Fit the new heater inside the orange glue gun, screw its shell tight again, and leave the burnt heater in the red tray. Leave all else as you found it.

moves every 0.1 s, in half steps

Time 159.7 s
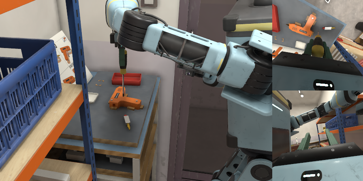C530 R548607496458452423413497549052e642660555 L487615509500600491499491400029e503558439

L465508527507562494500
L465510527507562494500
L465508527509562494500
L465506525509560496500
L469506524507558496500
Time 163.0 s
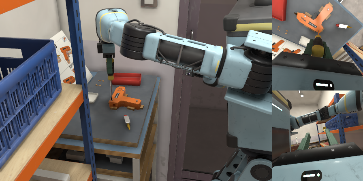C530 R548607496458452423413497549052e642660555 L472627518500600502518502402029e503569446

L503506503502432500500
L503506503502432500500
L501506504502428500500
L501506504502416500500
L503506503504404499500
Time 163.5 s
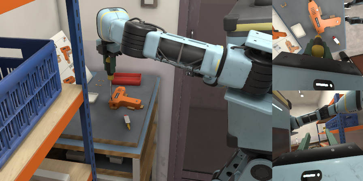C530 R548607496458452423413497549052e642660555 L473627518498600501577502436029e503567447

L501506504504394501500
L501506504502386501500e503488503
L501506504502382501500
L499506502502382501500
L499506502502382501500
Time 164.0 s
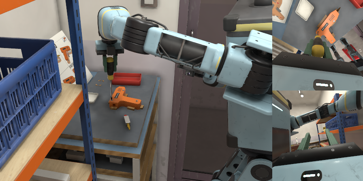C530 R548607496458452423413497549052e642660555 L473627518497600499593503536029e504565448

L500506502502382501500
L500506502500382502500
L500506502500384500500
L500506502502384500500e506492509
L500506502502382500500
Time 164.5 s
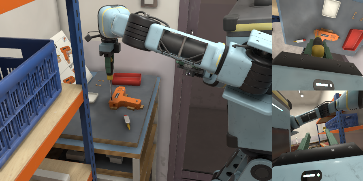C530 R548607496458452423413496549052e642660555 L472627518498600497521503598029e506563451

L502506501502382500500
L503506503502382501500
L503506503502382500500
L501506504502382500500
L501506504502384500500
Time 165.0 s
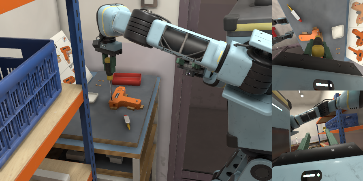C530 R548607496458452423413497549052e642660555 L472627518501600497421503562029e507561452

L503506503502390501500
L503506503504430501500
L501506504504476499500
hold
hold
